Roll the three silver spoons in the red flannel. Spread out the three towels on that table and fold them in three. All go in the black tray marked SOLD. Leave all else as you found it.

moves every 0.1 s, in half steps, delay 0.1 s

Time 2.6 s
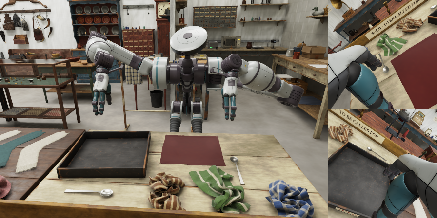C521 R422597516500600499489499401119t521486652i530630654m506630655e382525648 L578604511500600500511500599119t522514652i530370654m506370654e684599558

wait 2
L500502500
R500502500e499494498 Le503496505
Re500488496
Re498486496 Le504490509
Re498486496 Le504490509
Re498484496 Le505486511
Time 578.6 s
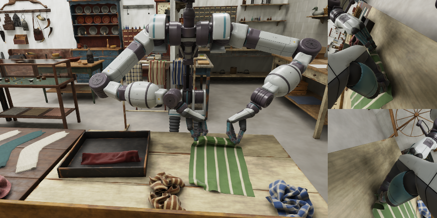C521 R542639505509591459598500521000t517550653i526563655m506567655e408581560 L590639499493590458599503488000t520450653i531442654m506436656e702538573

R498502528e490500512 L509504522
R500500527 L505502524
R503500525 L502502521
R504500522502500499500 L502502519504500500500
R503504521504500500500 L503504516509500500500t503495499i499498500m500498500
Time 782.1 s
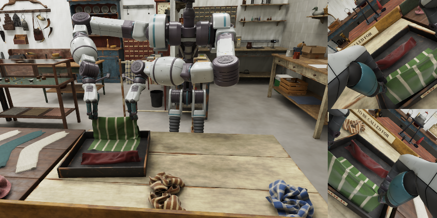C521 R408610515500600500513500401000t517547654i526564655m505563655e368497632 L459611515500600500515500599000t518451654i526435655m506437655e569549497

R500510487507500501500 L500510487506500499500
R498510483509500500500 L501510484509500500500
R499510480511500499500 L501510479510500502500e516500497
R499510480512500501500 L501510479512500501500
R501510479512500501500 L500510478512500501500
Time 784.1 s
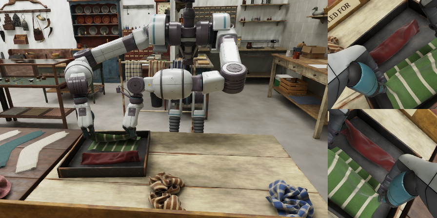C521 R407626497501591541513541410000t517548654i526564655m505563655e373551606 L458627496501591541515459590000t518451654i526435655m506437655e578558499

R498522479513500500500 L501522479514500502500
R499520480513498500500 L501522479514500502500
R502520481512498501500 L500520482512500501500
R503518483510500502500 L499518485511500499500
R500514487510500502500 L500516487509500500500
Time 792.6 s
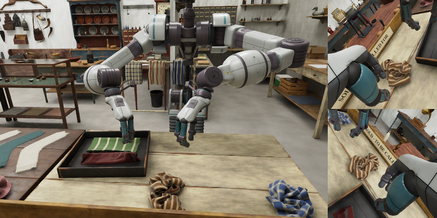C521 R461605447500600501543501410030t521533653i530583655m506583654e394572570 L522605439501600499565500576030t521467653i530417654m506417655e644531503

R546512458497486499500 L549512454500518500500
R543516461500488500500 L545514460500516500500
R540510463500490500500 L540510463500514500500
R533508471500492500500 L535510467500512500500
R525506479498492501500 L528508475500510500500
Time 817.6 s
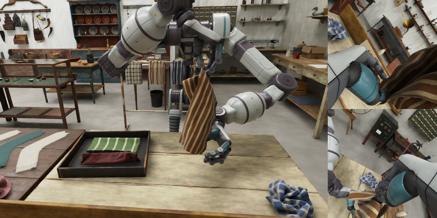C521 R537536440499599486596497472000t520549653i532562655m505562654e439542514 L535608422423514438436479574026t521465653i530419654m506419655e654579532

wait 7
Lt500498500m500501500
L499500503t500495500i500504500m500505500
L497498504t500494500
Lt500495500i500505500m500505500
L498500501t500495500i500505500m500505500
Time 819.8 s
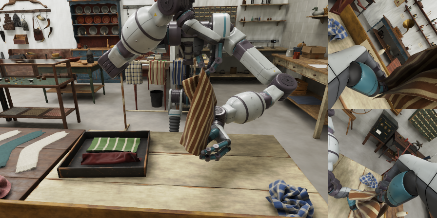C521 R537536440499599486596497472000t520549653i532562655m505562654e439541514 L534608423423514438436479574000t521452655i530433656m506438656e654579532

L502498499t502474490i499517493m501509495
R495506503 L511494499501504497500t503471489i499520492m501510495
R487514504 L524488499503510492500
R480520505 L535484499503514488500
R477520507 L537478498503516488500e548440499
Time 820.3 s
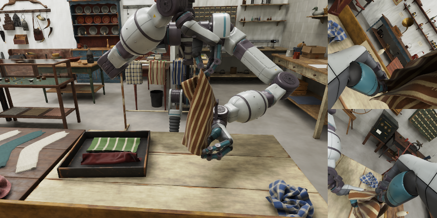C521 R536537441499599486596497472000t520549653i532562655m505562654e438543515 L536607423422516439437480575000t520450654i531435655m506439655e658576532

R479520508 L529482499503516488500i497517493e542420482
R485516505 L523484498502512490500e533400466
R486514503 L521488497502510490500e523390460
R486512503 L525486497504510489500e517386463
R485516505 L526486499504512489500e516384468
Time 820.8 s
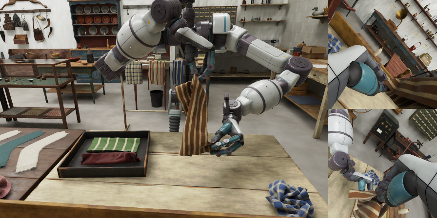C521 R530542442499599486596497472000t520549653i532562655m505562654e434546518 L544603423417526450446486583000t519449654i531435655m505438655e667554526

R484520508 L530482499503514488500e513390476
R484520508 L530476499502514486500e512396483
R480524505500502500500 L530470501503516483500e511394490
R478530506502506499500 L530466503502520481500i498518492e511392495
R477532507502512499500 L533458504501522479500e510388502
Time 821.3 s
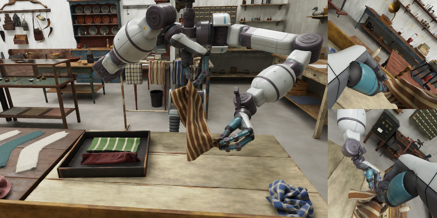C521 R526547444499599486596497472000t520549653i532562655m505562654e429550522 L552598423415536461455490589000t519449654i531435656m505438655e671526521

R477536507502514499500 L535456508503524479500e509392509
R479532508502518499500 L533446508503524479500e507394514
R479536508504520498500 L530450512502524477500e503402514
R478538506503520496500 L528452511500524478500e498408514
R480532505503520496500 L524452508499522480500e494408516
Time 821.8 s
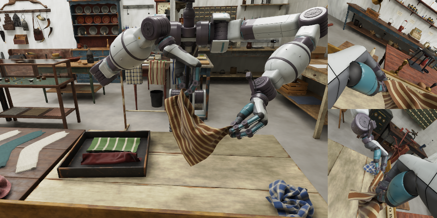C521 R520557446498599488591497458000t520549653i532563655m505562654e423556528 L561586426417552479473496596000t519449654i529434656m505438655e673499524

R482530504502520499500 L521452507500520482500
R485528505502518499500 L520460508500518482500
R488524503502514499500i496482492 L519470506500516487500
R490516503501510497500 L515478504500514491500
L509488500
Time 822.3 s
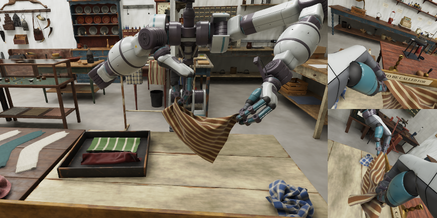C521 R515565447499600491582496443000t520549653i532563655m505562654e419561534 L568576429424565492490500600000t518448654i529434656m505438656e673481528

R497504499500502500500
hold
R500500500
hold
hold
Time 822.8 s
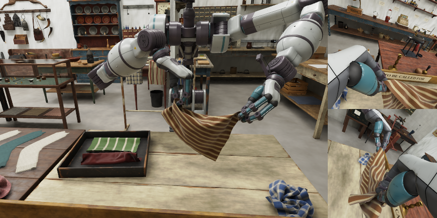C521 R515566447499600491581495441000t520549653i531563655m505562654e418562535 L569574429425566495493500600000t518448654i529434656m505438656e673480529

R501500502
hold
hold
hold
hold
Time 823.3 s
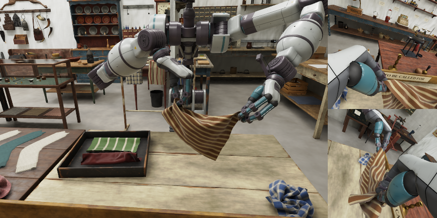C521 R515566448499600491581495441000t520549653i531563655m505562654e418562535 L569574429425566495493500600000t518448654i529434656m505438656e673480529

hold
hold
hold
hold
hold
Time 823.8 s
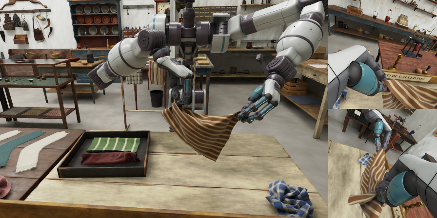C521 R515566448499600491581495441000t520549653i531563655m505562654e418562535 L569574429425566495493500600000t518448654i529434656m505438656e673480529

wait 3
R496502491503500501500 L495498507505504502500
R491506482504498500500 L489494514512506507500
R490510474504496500500 L486494518517510512500
R488512470504496500500 L485496520520512513500
R486512467506496499500 L485494523522512514500
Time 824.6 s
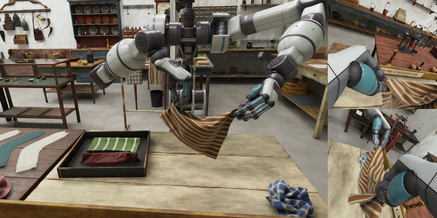C521 R513567444499600494582497443000t520549653i531563655m505562654e419561534 L566573432421561505499490600000t518448654i529434656m505438656e675482530

R483512466506496499500 L482490527521512512500e513530505
R483514466504494500500 L479490530524512508500e507520501
R487516464504494500500 L477490536528510507500e498504496
R489520463503496501500 L476492538530510503500e492496493
R493520463502496499500 L474490537530508499500e489490492
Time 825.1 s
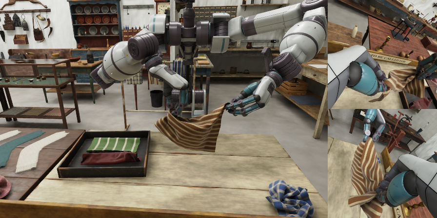C521 R509571435500600499585499447000t520549653i531563655m505562654e423560530 L561571441418552524510471595000t518448654i529433656m505438656e677487530

R501520462499494498500 L475488535529506495500e484480490
R509528460499494498500 L476494534528504493500e480478487
R520528455497494495500 L478488528524500490500e480470490
R532534451498494492500 L482492527523498489500e478466491
R541540451498496492500 L483492524523496487500e476462492
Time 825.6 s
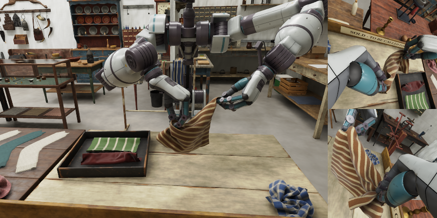C521 R511579423504600500587497452000t520549653i531563655m505562654e430560525 L554568452422547541510444583000t518448653i529433656m505438656e673482528

R544536454497496490500 L485490520521492483500e471460490
R547538459497494490500 L487494520517490481500e469458491
R545536465496494491500 L488492517515486480500e470448497
R548532470496496491500 L488490512510482480500e463440498
R546536475497496493500 L489494510509478478500e461444497
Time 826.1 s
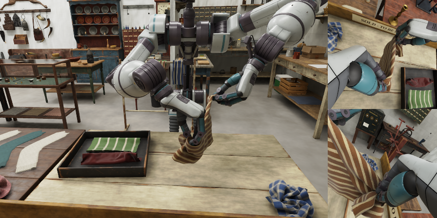C521 R523587412512599499589489456000t520549653i531563655m505562654e445562519 L551566456425551542495432573000t519448653i529433656m505438656e666470526

R550530476497494493500 L490490507506476479500e461442501
R554534478496496491500 L494492505504474480500e460440504
R557536481497496490500 L496494506501472484500e464452504
R555530480497496493500 L495492504500472487500e479464508
R552534484497496495500 L496498506498474487500e482474504
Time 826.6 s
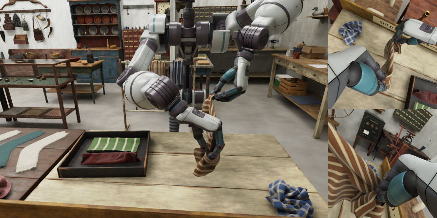C521 R539597405521598498590480461000t520549653i531562655m505562654e459564516 L550565458427563525463432564000t519448654i529432656m505438656e656456527

R549528481497496495500 L495494504494474487500e480472505
R540522483497498495500 L495492503495478489500e479474503
R530520488497500495500 L495494503497482493500e485484501
R516514492
hold
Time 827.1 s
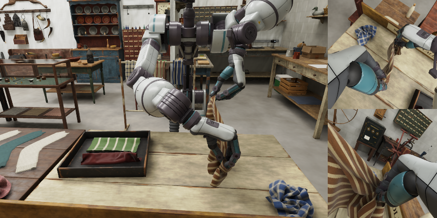C521 R550602402527596497590474465000t520549653i531562655m506562655e471564513 L549565457430571507444439556000t520446653i529428657m505439655e651450527

hold
hold
hold
hold
hold
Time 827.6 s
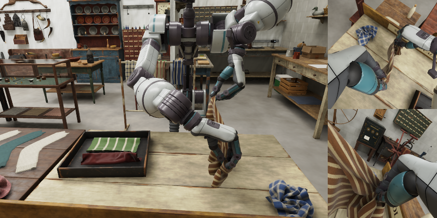C521 R550603401527596497590474465000t520549653i531562655m506562655e472564513 L549565457430571507444439556000t521445653i529428657m505439655e650449527

hold
hold
hold
hold
hold
R497502499
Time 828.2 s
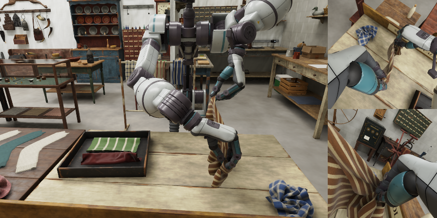C521 R550603401527596497590474465000t520549653i531562655m506562655e472565513 L549565457430571507444439556000t521445653i529428657m505439655e650449527

R496500502501500502500t503516493i498491496m501498497
R496500502t502497498i499511501m500512499
R496498502t502483500i499521500m500519500
R494494505t504480500i499524500m500516499
R493488508t502482501i499520499m500516500 L499500503500500500500
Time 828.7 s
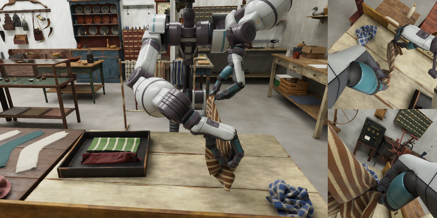C521 R550602402526596497590475465014t521541653i530574655m506576654e471565513 L549564457430571508444439556000t521445653i529430657m506439655e650449527

R484480508499504498500t500493500i500508499m500508500
R472470511502506495500i500502500
R456460515503510492500
R445450515504514489500
R435448518506518486500i500499500e425518530
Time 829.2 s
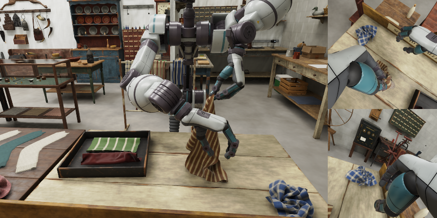C521 R542594405530595496587472459037t521529653i530587654m506587654e462567516 L549564457430571507444439556000t521445653i529430657m506439655e650449528

R430452521507520483500e424520535
R432464524507522483500
R436474524508522485500
R442490528509522487500
R445498533511522486500
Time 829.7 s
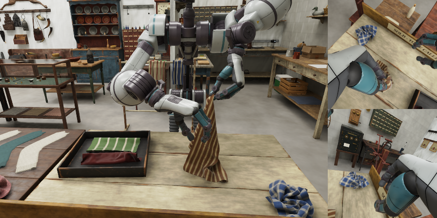C521 R525583412542591495572463441037t521530653i530586654m506587654e443574526 L549564457430571507444439556000t521445653i529430657m506439655e650449528

R446504540513524485500
R443504548513526485500
R442504555514528484500
R444506558517528485500
R447506561519528484500
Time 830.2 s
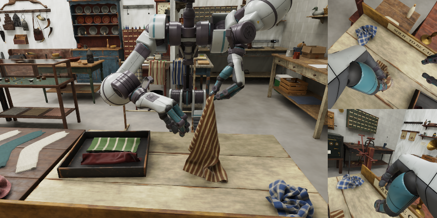C521 R510584424553585494550463421037t521530653i530586654m506587654e427584544 L549564457430571508444439556000t521445653i529430657m506439655e650449528

R453506563517530485500e441520580
R460508564517530485500e445520580
R468508562517530485500
R478510560514528484500
R489506554513528485500
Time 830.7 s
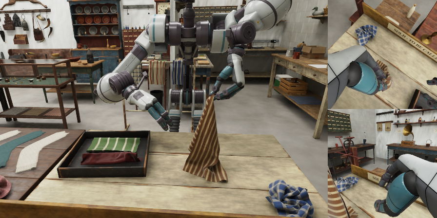C521 R500586441562577490520472406037t521530653i530586654m506587654e412590565 L549564457430571508444439556000t521445653i529430657m506439655e650449527

R499512552511528486500
R506516553511528486500
R511522555510528484500
R514524556507528483500
R516530557507530483500
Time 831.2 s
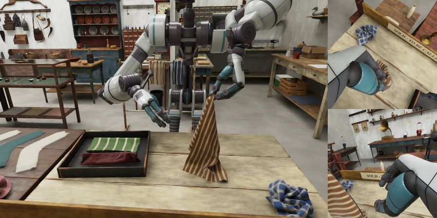C521 R501589456569569479490480403036t521530653i530586654m506587654e412600584 L549564457430571508444439556000t521445653i529430657m506439655e650449528

R518534556508530485500
R520536555508530485500
R521538552506530486500
R521538552506528486500
R519536549506526486500
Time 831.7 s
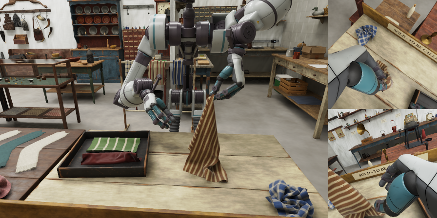C521 R505598470571560463461490409036t521530653i530586654m506587654e428618606 L549564457430571508444439556000t521445653i529430657m506439655e650449528

R518534542505524487500
R518532538504522489500
R517528534505518491500 L500500500
R513520527505514493500
R507512514503508496500
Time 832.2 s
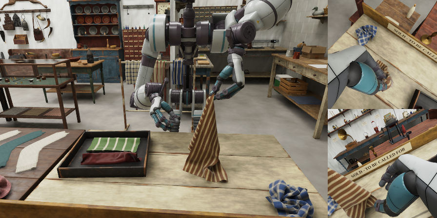C521 R509605480569554452444498417036t521530653i530586654m506587654e451628626 L549564457430571508444439556000t521445653i529430657m506439655e650449528

hold
hold
hold
hold
hold
L504486489505496496500e505508497
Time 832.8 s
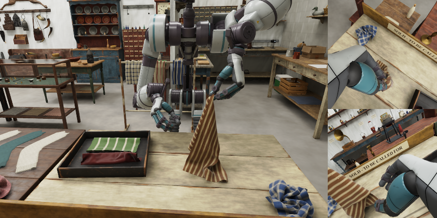C521 R510606481568553450441500419036t521530653i530586654m506587654e456629629 L549564457430571507444439556000t521445653i529430657m506439655e650449528

L507472479508490489500e505514493
L510462471511484486500e506520488
L510456466512482483500e501522484
L513454463515482480500e490524476
L514450460515480480500e480520472
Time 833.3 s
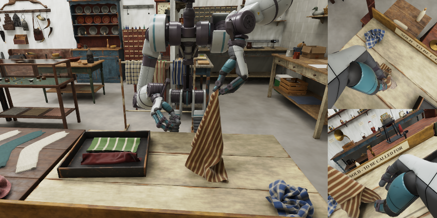C521 R510606481568553450441500419036t521530653i530586654m506587654e456629629 L551557452436577506433441545000t521445653i529430657m506440655e651453525

L511452459515480481500e474520468
L511454459515480481500e470522466
L514462460511478481500e468520467
L514472460509478482500
L514476460506480486500
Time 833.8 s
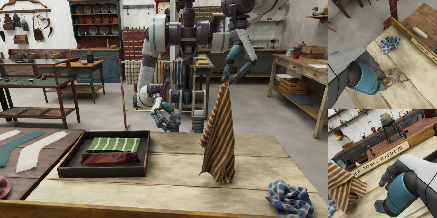C521 R510606481568553450441500419036t521530653i530586654m506587654e456629630 L556545441450586506416450523000t521445653i529430657m506441655e645459517

L512476461505478487500
L515482462505476487500
L516484459503476488500
L516486459503476488500
L517490458503476488500
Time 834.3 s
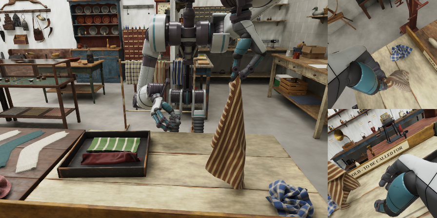C521 R510606481568553450441500419036t521530653i530586654m506587654e456629629 L560539430460592501408460502000t522445653i529430657m506441654e633457512

L517490461501476488500m501506496e450494484
L515488462501476488500e451496486
L512486465499478489500
L512494470500480491500
L511492472501484493500
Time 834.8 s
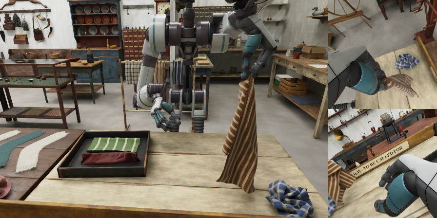C521 R510606481568553450441500419036t521530653i530586654m506587654e456629629 L565536419470595495407470481000t522445653i529430657m506441654e620457508

L510496480501488493500
L504498489500492496500
hold
L500498500
hold
